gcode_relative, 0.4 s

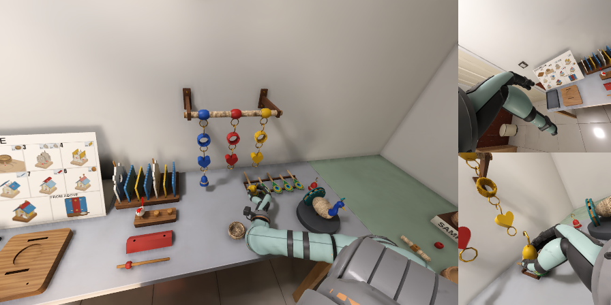R 397 -483 82, 95 -26 -18, -23 -95 21, 24, tips 13 19 104, 17 54 105, 4 57 106. L 391 200 635, 0 0 -100, -100 0 0, 81, tips 13 10 103, 18 -89 104, 3 -89 105. Base. Head -41 31. Camera 118 -60 601, 58 -57 -58, -66 -75 7

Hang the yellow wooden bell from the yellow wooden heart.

T1 G91 G1 X17.9 Y-36.8 Z5.2 A5.6 B13.3 C17.5 S8.9
T2 G91 G1 X-0.1 Y-0.8 Z0.1
